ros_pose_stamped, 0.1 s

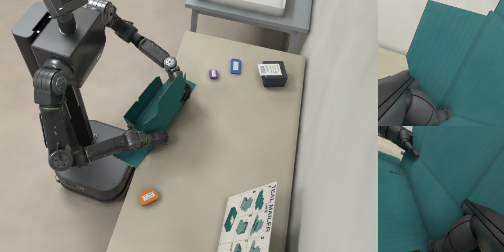R 451 -77 820, 4 34 -94, 79 57 24, 28, tips 14 24 105, 18 73 105, 3 56 105, -10 55 103, -23 56 92. L 489 125 885, 13 -93 -33, -98 -8 -15, 0, tips 13 -31 103, 18 -40 105, 4 -40 104, -11 -40 102, -24 -41 92. Base. Camera 795 -928 2373, -13 52 -84, 95 32 6
right_pose: {position: {x: 0.4512, y: -0.0765, z: 0.8204}, orientation: {x: -0.434, y: -0.884, z: -0.164, w: 0.056}}
right_gripper: {position: 0.0279}
right_thumb: {thumb_x: 0.0136, thumb_y: 0.0237, thumb_z: 0.1051}
right_index: {index_x: 0.0176, index_y: 0.0725, index_z: 0.1054}
right_middle: {middle_x: 0.0032, middle_y: 0.0559, middle_z: 0.1053}
right_ring: {ring_x: -0.0101, ring_y: 0.0547, ring_z: 0.1026}
right_little: {little_x: -0.0229, little_y: 0.0563, little_z: 0.0919}
left_pose: {position: {x: 0.4887, y: 0.1251, z: 0.8849}, orientation: {x: 0.571, y: -0.584, z: 0.465, w: 0.342}}
left_gripper: {position: 0.0000}
left_thumb: {thumb_x: 0.0133, thumb_y: -0.0310, thumb_z: 0.1029}
left_index: {index_x: 0.0179, index_y: -0.0402, index_z: 0.1047}
left_middle: {middle_x: 0.0040, middle_y: -0.0403, middle_z: 0.1040}
left_ring: {ring_x: -0.0106, ring_y: -0.0395, ring_z: 0.1023}
left_little: {little_x: -0.0236, little_y: -0.0406, little_z: 0.0918}
base: {forward: 0.0000, left: 0.0000, turn_left: 0.000}

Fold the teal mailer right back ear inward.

right_pose: {position: {x: 0.4502, y: -0.0795, z: 0.8212}, orientation: {x: -0.418, y: -0.891, z: -0.161, w: 0.071}}
right_gripper: {position: 0.0000}
right_thumb: {thumb_x: 0.0156, thumb_y: 0.0518, thumb_z: 0.0930}
right_index: {index_x: 0.0171, index_y: 0.0582, index_z: 0.1039}
right_middle: {middle_x: 0.0032, middle_y: 0.0487, middle_z: 0.1023}
right_ring: {ring_x: -0.0101, ring_y: 0.0592, ring_z: 0.1025}
right_little: {little_x: -0.0228, little_y: 0.0609, little_z: 0.0917}
left_pose: {position: {x: 0.4886, y: 0.1241, z: 0.8792}, orientation: {x: 0.576, y: -0.581, z: 0.463, w: 0.341}}
left_gripper: {position: 0.0001}
left_thumb: {thumb_x: 0.0110, thumb_y: -0.0604, thumb_z: 0.0869}
left_index: {index_x: 0.0150, index_y: -0.0195, index_z: 0.0924}
left_middle: {middle_x: 0.0041, middle_y: -0.0307, middle_z: 0.0981}
left_ring: {ring_x: -0.0093, ring_y: -0.0344, ring_z: 0.0999}
left_little: {little_x: -0.0218, little_y: -0.0385, little_z: 0.0908}
base: {forward: 0.0001, left: 0.0000, turn_left: 0.000}
